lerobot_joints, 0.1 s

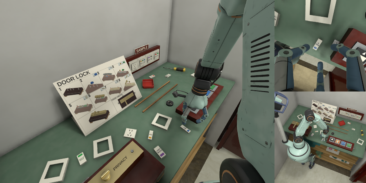R joints 48 20 129 19 34 26, 237 -244 69, 0 13 -99, 0 -99 -13, 65, tips 0 -41 146, 35 21 147, -35 20 146. Torso joints 288. Base. Camera 65 182 547, 65 -48 -60, -63 -77 -6
{"j1.pos": 47.7, "j2.pos": 19.5, "j3.pos": 128.9, "j4.pos": 18.9, "j5.pos": 33.8, "j6.pos": 26.1, "grip.pos": 46, "thumb_x.pos": 0.0, "thumb_y.pos": -40.9, "thumb_z.pos": 146.4, "index_x.pos": 35.3, "index_y.pos": 20.8, "index_z.pos": 147.1, "middle_x.pos": -34.8, "middle_y.pos": 20.3, "middle_z.pos": 146.1, "t1.pos": 287.9, "forward.pos": 0.0, "left.pos": 0.0, "turn_left.pos": 0.0}

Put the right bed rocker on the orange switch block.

{"j1.pos": 44.5, "j2.pos": 19.9, "j3.pos": 133.5, "j4.pos": 22.5, "j5.pos": 28.9, "j6.pos": 26.0, "grip.pos": 46, "thumb_x.pos": 0.0, "thumb_y.pos": -41.5, "thumb_z.pos": 146.4, "index_x.pos": 35.5, "index_y.pos": 20.8, "index_z.pos": 147.0, "middle_x.pos": -35.1, "middle_y.pos": 20.3, "middle_z.pos": 146.1, "t1.pos": 287.9, "forward.pos": -0.1, "left.pos": 0.1, "turn_left.pos": 0.0}
